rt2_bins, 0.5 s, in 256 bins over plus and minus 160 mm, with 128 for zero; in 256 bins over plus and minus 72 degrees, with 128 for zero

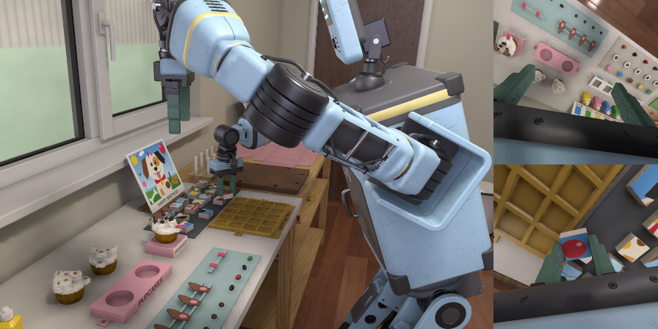R 447 -410 54, 0 0 -100, 83 55 -1, 36. L 504 202 437, 0 0 -100, 0 100 0, 110. Base. Camera 365 1017 605, 1 -95 -30, -100 -1 2

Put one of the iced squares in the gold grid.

0 92 102 124 128 128 53 174 128 128 128 128 128 128 0 128 128 128
